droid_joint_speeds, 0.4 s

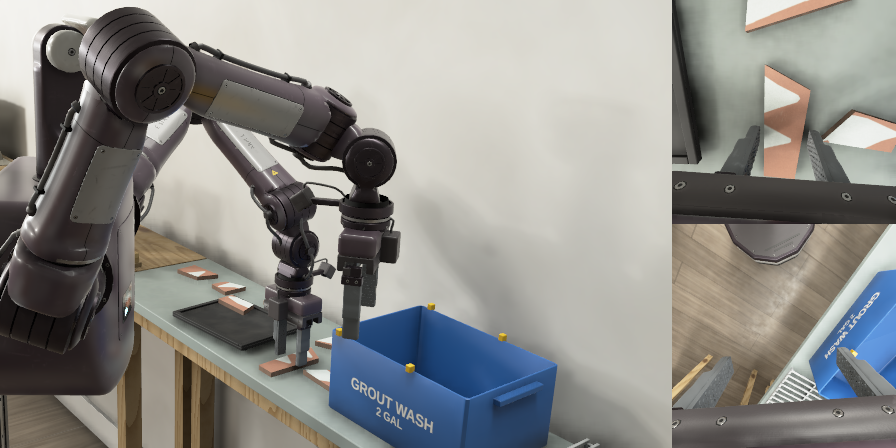R joints 161 14 -140 105 -48 59 -169, 450 -105 271, 0 0 -100, 31 95 0, 110. L joints -35 130 15 124 -51 13 3, 388 310 25, 0 -1 -100, 60 -80 0, 50. Torso joints 648. Base. Camera 290 -1174 695, 11 96 -27, 99 -10 5

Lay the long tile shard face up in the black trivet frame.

[0.00, 0.00, 0.00, 0.00, 0.00, 0.00, 0.00, 0.00, -0.05, 0.00, 0.00, -0.01, 0.03, -0.03, 0.00, 0.54, 0.000, 0.000, 0.000, 0.000]
